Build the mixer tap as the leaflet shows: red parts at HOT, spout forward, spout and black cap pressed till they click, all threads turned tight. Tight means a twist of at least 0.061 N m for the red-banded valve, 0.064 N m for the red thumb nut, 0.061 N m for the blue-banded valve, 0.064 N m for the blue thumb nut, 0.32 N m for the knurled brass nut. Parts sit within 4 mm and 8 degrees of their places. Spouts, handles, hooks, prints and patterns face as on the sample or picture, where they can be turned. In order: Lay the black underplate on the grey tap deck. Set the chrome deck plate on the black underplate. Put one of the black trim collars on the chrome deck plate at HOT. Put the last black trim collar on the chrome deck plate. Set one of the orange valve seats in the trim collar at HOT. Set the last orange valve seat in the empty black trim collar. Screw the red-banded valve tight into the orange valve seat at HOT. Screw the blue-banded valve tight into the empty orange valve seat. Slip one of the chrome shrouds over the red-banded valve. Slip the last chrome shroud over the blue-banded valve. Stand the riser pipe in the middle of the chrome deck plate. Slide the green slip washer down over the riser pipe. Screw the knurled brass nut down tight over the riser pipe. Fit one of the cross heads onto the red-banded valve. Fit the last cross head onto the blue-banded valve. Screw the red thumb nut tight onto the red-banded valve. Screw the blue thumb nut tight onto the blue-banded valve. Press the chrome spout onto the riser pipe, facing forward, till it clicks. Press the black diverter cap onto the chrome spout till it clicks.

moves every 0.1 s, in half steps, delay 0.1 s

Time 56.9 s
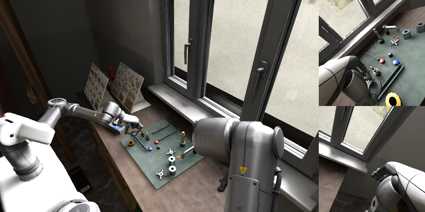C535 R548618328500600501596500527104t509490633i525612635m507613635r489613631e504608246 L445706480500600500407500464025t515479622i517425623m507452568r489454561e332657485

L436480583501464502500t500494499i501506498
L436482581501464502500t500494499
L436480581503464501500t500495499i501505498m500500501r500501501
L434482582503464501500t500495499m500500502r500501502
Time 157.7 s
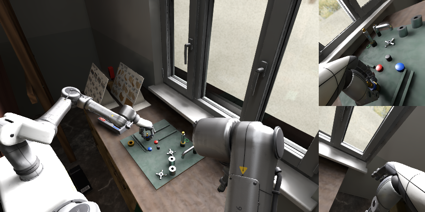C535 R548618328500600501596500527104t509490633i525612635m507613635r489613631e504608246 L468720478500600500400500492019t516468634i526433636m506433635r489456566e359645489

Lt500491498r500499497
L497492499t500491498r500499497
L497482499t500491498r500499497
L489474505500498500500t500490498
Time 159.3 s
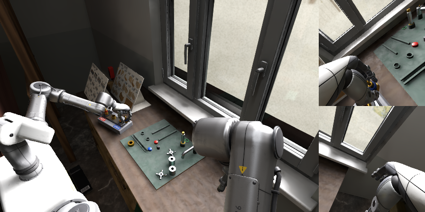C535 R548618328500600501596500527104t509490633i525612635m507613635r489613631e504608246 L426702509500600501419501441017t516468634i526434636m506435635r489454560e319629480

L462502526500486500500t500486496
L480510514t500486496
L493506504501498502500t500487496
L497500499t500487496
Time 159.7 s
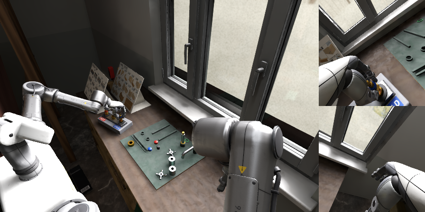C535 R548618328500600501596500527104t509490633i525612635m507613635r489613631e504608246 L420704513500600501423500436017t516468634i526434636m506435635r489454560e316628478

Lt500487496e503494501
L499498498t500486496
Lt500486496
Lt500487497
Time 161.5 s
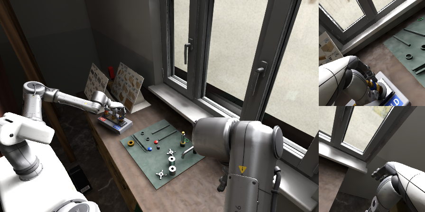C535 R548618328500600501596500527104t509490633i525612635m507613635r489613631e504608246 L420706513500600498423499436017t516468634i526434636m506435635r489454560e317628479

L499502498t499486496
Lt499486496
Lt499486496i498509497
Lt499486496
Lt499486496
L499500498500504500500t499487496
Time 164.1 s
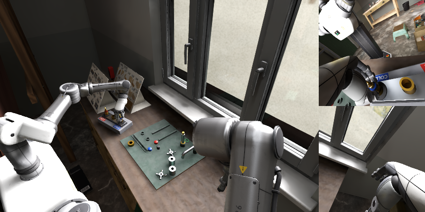C535 R548618328500600501596500527104t509490633i525612635m507613635r489613631e504608246 L420706512501600500526500597017t515470634i526435635m506436634r489454560e360638489

L496498497501500502500t499489497i499504499m500502499
L496498500501504502500t500495499i500502500m501500501
L496498504501506502500t500501500i500499500m501498501
L494498505
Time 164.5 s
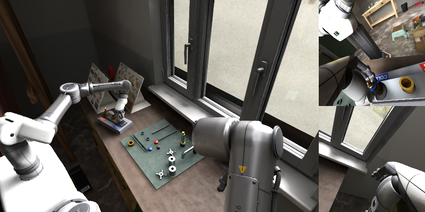C535 R548618328500600501596500527104t509490633i525612635m507613635r489613631e504608246 L420706512501600499528500596018t515470634i526434636m507436635r489454560e362638489

Lt500501500i500500499m500498500
L495500503501484502500t500501500i500500499
L496500502500464500500t500503500i500498500m500498500
L498500501502434499500t499506500i500492500m500492500r500501502e460490500
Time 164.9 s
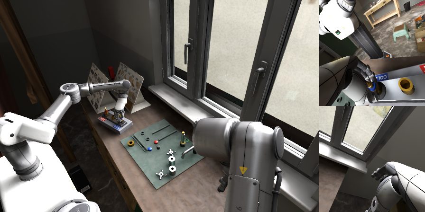C535 R548618328500600501596500527104t509490633i525612635m507613635r489613631e504608246 L420706513500600500516500599022t515472634i526433635m507433635r489454560e359638489

L497500499502408499500i499490500m500488500r500501506
L497498499500394500500t500503500i499493500m500491500r500501506
L496496500499390498500t500499500m500497500r500501506e403474486
L497496499501390497500t500499500r500501505
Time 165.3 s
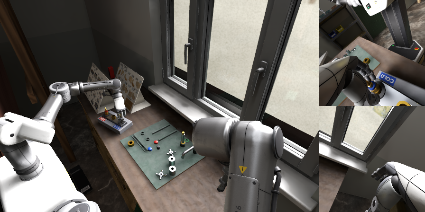C535 R547617328500600501596500527104t509490633i525612635m507613635r489613631e504608246 L420706513499600501437499577036t514476634i525424635m507422635r489455567e342633487

L497498499499390498500r500502504
L497498499499398498500r500501503e423458471
L499498498501408497500
L499498498503416496500e460460478
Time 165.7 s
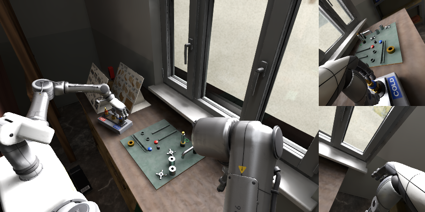C535 R547617328500600501596500527104t509490633i525612635m507613635r489613631e504608246 L420706513498600500403498523036t514475634i525424635m507423635r489457571e325625482

L499498498501428497500
L500496496501436497500
L500498496501438497500
L499498494501434497500e484506495
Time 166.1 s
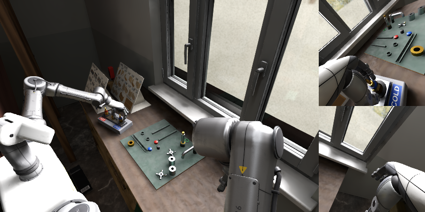C535 R548618328500600501596500527104t509490633i525612635m507613635r489613631e504608247 L420706513499600499406498466036t514475634i525424635m507423635r489457571e320621479

L500500496501428497500
L501498497503426496500
L501498497502414499500
L502498499500400500500
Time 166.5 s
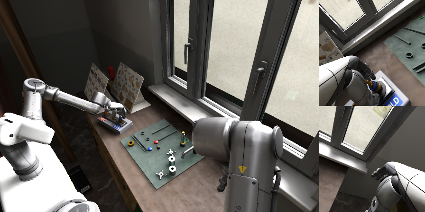C535 R547617328500600501596500527104t509490633i525612635m507613635r489613631e504608247 L420706513500600499444499417036t514475634i525424635m507423635r489457571e320625480

L500500500502392499500e571518530
L499500498503392501500
L499498498501392502500
L499498498499392503500e604512524
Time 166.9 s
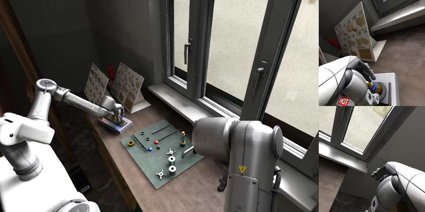C535 R548618328500600501596500527104t509490633i525612635m507613635r489613631e504608247 L420706513502600500522500402036t514475634i525424635m507423635r489457571e336629486

L498498496499392503500
L498498496499396503500
L500498496499428503500
hold
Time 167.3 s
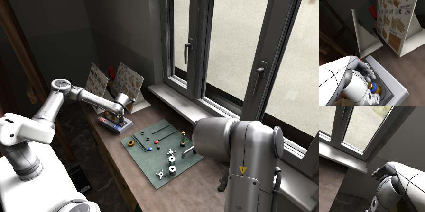C535 R548618328500600501596500527104t509490633i525612635m507613635r489613631e504608246 L420706513501600501573500432036t514475634i525424635m507423635r489457571e353631488

hold
L496498497499500503500
hold
hold
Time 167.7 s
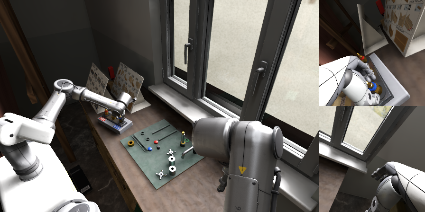C535 R548618328500600501596500527104t509490633i525612635m507613635r489613631e504608246 L420706513500600500575500434036t514475634i525424635m507423635r489457571e354632488

hold
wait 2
L496500500
hold
hold
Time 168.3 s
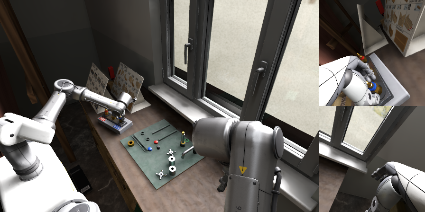C535 R548618328500600501596500527104t509490633i525612635m507613635r489613631e504608246 L420706513500600500575500433036t514475634i525424635m507423635r489457571e354632488

hold
Lt500497500i500502500m500502500
L499498498499502498500t501495500i500504500m500504500
L499498498499506498500t501495500m500504500
L499498498500508500500t501496500i500504500m500504500
L499500498500514500500t501496500i500504500m500504500e497494499
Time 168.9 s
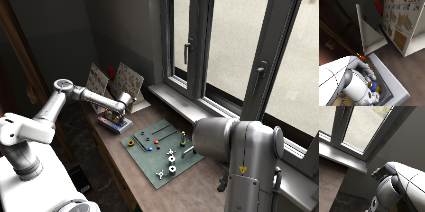C535 R548618328500600501596500527104t509490633i525612635m507613635r489613631e504608246 L420706513500600500572500431027t515471634i525428635m507427635r489457571e353631488

L497500499500526500500t500501500i500504500m500504500
L498498501500554500500i500504500m500504500
L498498501499582498500i500504500m500504500
L497498499501596497500i500504500m500499500e420490487
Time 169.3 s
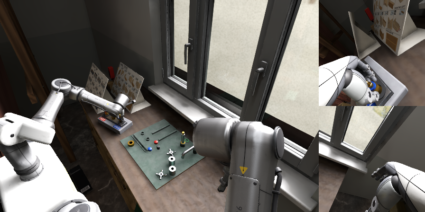C535 R548618328499600501596500527104t509490633i525612635m507613635r489613631e504608246 L420706513499600499540500408023t515471634i525432635m507432635r489457571e345630487

L496500497501600497500i500502500
L498500496499600498500t500495499m500502499r500500499
L499500498499600498500t501490498i500503499m500505499r500500497
L497498499499600498500t501488497i499504498m499506498e430480472
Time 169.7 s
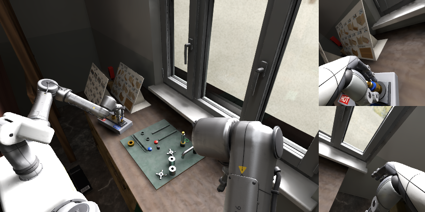C535 R548618328500600501596500527104t509490633i525612635m507613635r489613631e504607246 L420707513499600500467499406020t515470634i526434635m507433635r489457570e327628483

L496496500500598496500t501489497i499505498r500500497
L497496499500590496500t501489497m500505498r500500497
L498498501499584498500t500490498i499506499r500500497e488476490
L498498501499576498500t500490498r500499497
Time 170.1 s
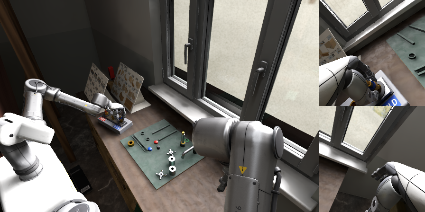C535 R547617328500600501596500527104t509490633i525612635m507613635r489613631e504608246 L420707512499600500414499449019t515468634i525434635m507433635r489456566e319623479

L498496501499566498500t500490498r500499497
L496498502499558498500t500490498r500499497
L498498501500558500500t500490498i499506498r500499497
L498498501500564500500t500490498e526524516
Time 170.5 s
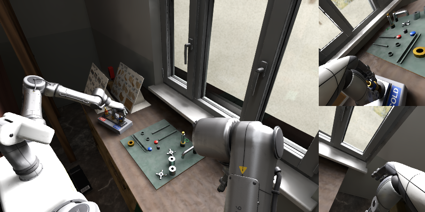C535 R548618328500600501596500527104t509490633i525612635m507613635r489613631e504608246 L420707513500600501400500493018t515468634i526434636m507433635r489455562e322619479

L498498501498572501500t500491497r500499498e526550521
L500498500497580499500t500491497r500499499
L500498500497588499500t500491497m499506498r500499499
L499496498498596501500t500491498
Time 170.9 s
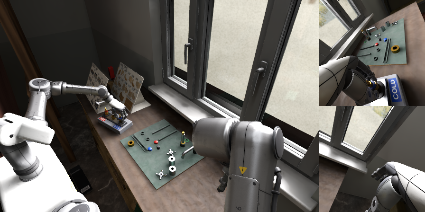C535 R548618328500600501596500527104t509490633i525612635m507613635r489613631e504608247 L420707513500600501409500542019t516468634i526433636m507433635r489454560e330629484

L499496498498600501500t500491498e591538526
L499496498498600501500t500491498
L499496498498600501500t499491498e602528516
L499498498501598502500t499490498e602514512
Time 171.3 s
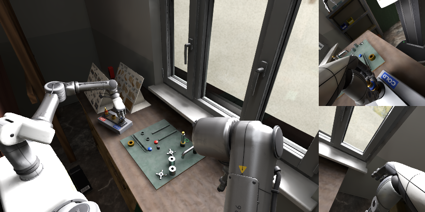C535 R548618328500600501596500527104t509490633i525612635m507613635r489613631e504608246 L420707513501600500462500593019t515468634i525434635m506433635r489454560e348636488

L499496498501598502500t499490498
L499496498499582503500t499490497e573508499
L499496498499544503500t499490497
Lt499490497
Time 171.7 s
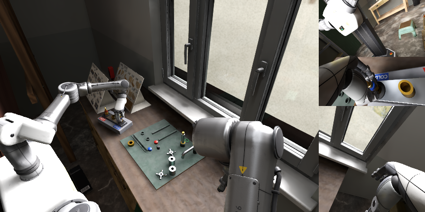C535 R548618328500600501596500527104t509490633i525612635m507613635r489613631e504608247 L420707513501600500524500597018t515469634i525434635m506434635r489454560e361637489

Lt499490497
Lt499490497
Lt499490497
Lt499490497
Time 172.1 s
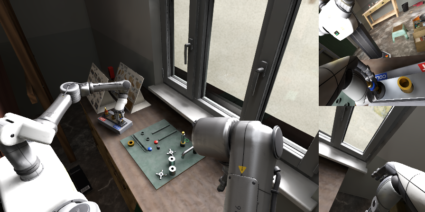C535 R548618328500600501596500527104t509490633i525612635m507613635r489613631e504608247 L420707513500600500526500597019t515469634i525434635m506434635r489454560e362637489

Lt499490497
L499494498t498490497
Lt498490498
Lt498490498
Lt498490498
Lt498492498i499504499m500504499
L499496498500502500500t499497499i500502499m500502499
L497496499500506500500t500501500i500499500m500500499
Lm500499500
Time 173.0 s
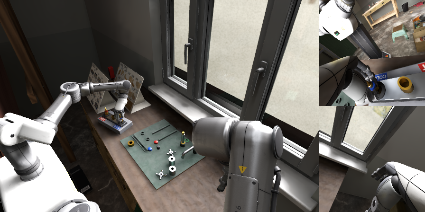C535 R548618328500600501596500527104t509490633i525612635m507613635r489613631e504608247 L420707513500600500528500596020t515470634i526433635m506433635r489454560e362637489

L497496499500500500500t500501500i500499500m500499500
L497498499500482500500i500499500m500499500
L497498499500460500500t500503500i500497500m500497500
L497500499500432500500t499506500i500492500m500493500r500501503
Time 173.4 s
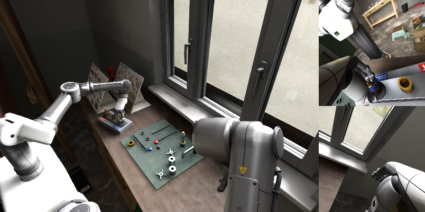C535 R548618328500600501596500527104t509490633i525612635m507613635r489613631e504608247 L420706513500600500519500598023t515471634i526432635m506431635r489454560e360636489

L499500498502406499500t499505500i500492500m500493500r500502506e429486497
L497498499501394497500t500502500r500503507
L495496498499392498500r500502507e406472486
L497498499499390498500
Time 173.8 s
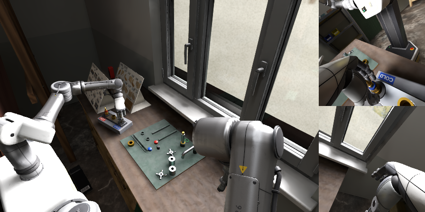C535 R547618328500600501596500527104t509490633i525612635m507613635r489613631e504608246 L420706513499600500443499582035t514475634i526424635m506424635r489457568e342632487

L499498498501392497500r500500503
L497498499501400497500e426460472
L497498499501410497500r500500501
L499498498501418497500e462456477
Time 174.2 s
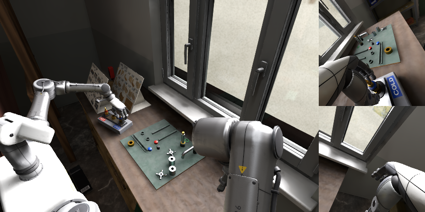C535 R547618328500600501596500527104t509490633i525612635m507613635r489613631e504608246 L420706513498600500404498529035t514475634i526423635m506424635r489457571e326624481

L498498496501430497500
L498498496501438497500
L500500496501442497500
L500500496502438499500
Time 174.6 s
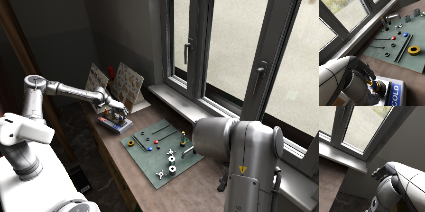C535 R548618328500600501596500527104t509490633i525612635m507613635r489613631e504608246 L420706513499600499403499477035t514475634i526423635m506424635r489457571e320619478

L500500496502432499500
L501498497501426497500e503518505
L500498500501416497500
L502498499502402499500
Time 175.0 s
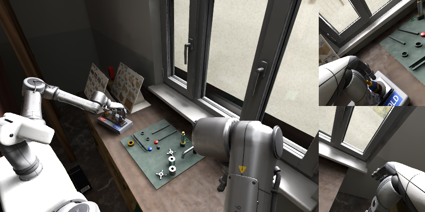C535 R547618328500600501596500527104t509490633i525612635m507613635r489613631e504608247 L420706513500600499434499425035t514475634i526423635m506424635r489457571e321623479

L500500500503394501500
L500498500501390502500e589510531
L499500498501392502500
L499498498501392502500
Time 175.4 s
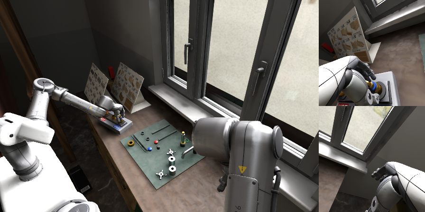C535 R548618328500600501596500527104t509490633i525612635m507613635r489613631e504608247 L420706513501600500499500400035t514475634i526423635m506424635r489457571e336626485

L499498498499390503500e606512519
L498498496499394503500
L500498496500426504500
L500498496497468504500
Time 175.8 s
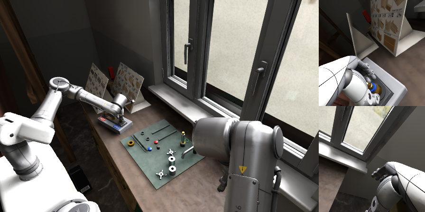C535 R548618328500600501596500527104t509490633i525612635m507613635r489613631e504608246 L420706513501600501573500431035t514475634i526423635m506424635r489457571e354629488

hold
hold
hold
hold
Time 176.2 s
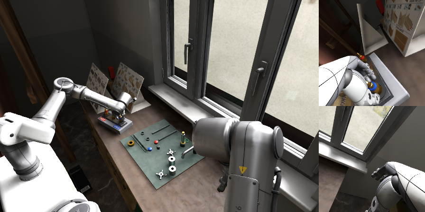C535 R548618328500600501596500527104t509490633i525612635m507613635r489613631e504608246 L420706513500600500575500434035t514475634i526423635m506424635r489457571e355629488

L498500501
L496502502
hold
hold
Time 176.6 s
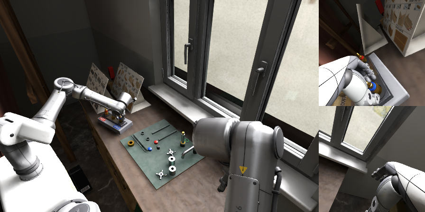C535 R548618328500600501596500527104t509490633i525612635m507613635r489613631e504608246 L420707513500600500575500434035t514475634i526423635m506424635r489457571e355629488

hold
Lt500497500i500503500m500502500
L499500498500502500500t501495500i500505500m500504500
L499498498500506500500t501495500i500505500m500504500
L499498498500508500500t501495500i500505500m500505500
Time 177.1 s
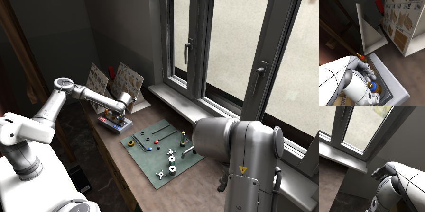C535 R548618328500600501596500527104t509490633i525612635m507613635r489613631e504608246 L420707513500600500574500433029t515472634i526427636m506427635r489457571e355629488

L497498499502514499500t500499500i500505500m500505500
L497500499502526499500t500501500i500505500m500505500e486492498
L497500499500554500500i500506500m500505500
L498498501500582500500i500506500m500505500
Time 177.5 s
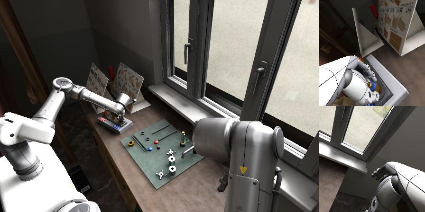C535 R548618328500600501596500527104t509490633i525612635m507613635r489613631e504608246 L420707513500600500561500421022t515471634i526433636m506432635r489457571e350628488

L497500499499596498500i500506500m501499500
L496500497499600498500t501494499i499501499m500501499e412490481
L496500497499600498500t501490498i499502498m500503498r500499498
L499498498499600498500t501486497i499505498m500506498r500500497
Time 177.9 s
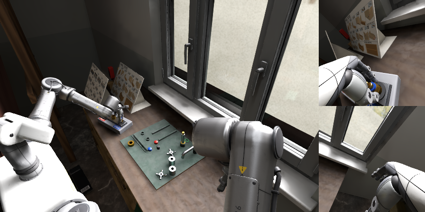C535 R547618328500600501596500527104t509490633i525612635m507613635r489613631e504608246 L420707513499600500494500400020t515471634i526435636m507434635r489457571e332626484

L497498499499600498500t501488497i499507498m500505498r500500497
L497498499498598496500t501489497i499508498r500500497e445482476
L497498499498590496500t501489497m500505498r500500497
L497498499499582498500t501489497r500500497e488476490
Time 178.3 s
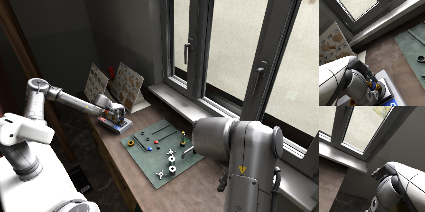C535 R547617328500600501596500527104t509490633i525612635m507613635r489613631e504608246 L420707513499600500428499430018t515469634i526435636m507435635r489456567e320622479

L497498499499574498500t500489497r500499497
L497498499499564498500t500490497r500499497e522464500
L496498502499556498500t500490497r500499497
L496498502500554500500t500490497i498508497r500499497e520500508
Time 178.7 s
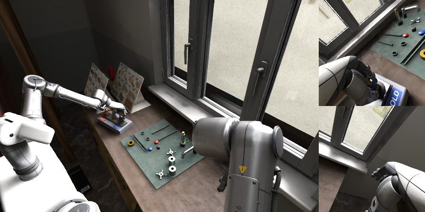C535 R548618328500600501596500527104t509490633i525612635m507613635r489613631e504608246 L420707513500600500402500481017t515468634i527435636m507435635r489455563e323616479

L497498499500562500500t500490498e515540517
L497498499498570501500t500491498i498509497r500499499
L497498499498576501500t500491498r500499499
L499498498498586501500t500491498
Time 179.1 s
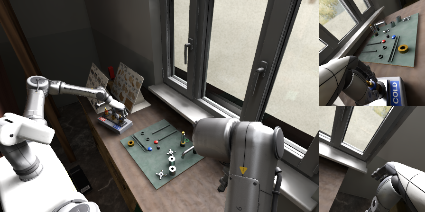C535 R548618328500600501596500527104t509490633i525612635m507613635r489613631e504608246 L420707513500600501403500524017t516468634i527434636m507435635r489454561e327624482

L497498499498596501500t500491498
L497498499498600501500t500491498
L497498499498600501500t500491498e596536522
L496498500499598503500t500491498
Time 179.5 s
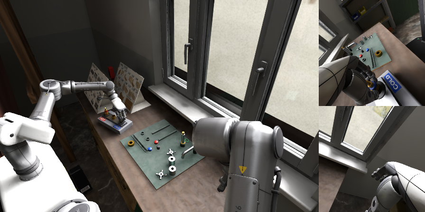C535 R548618328500600501596500527104t509490633i525612635m507613635r489613631e504608246 L420707513501600500450500587017t516468634i527434636m507435635r489454560e343632487

L496498500501600502500t500491498e597522510
L496498500501600502500t500491498e594510505
L496498500500586504500t500491498
L496498502500550504500t500491498
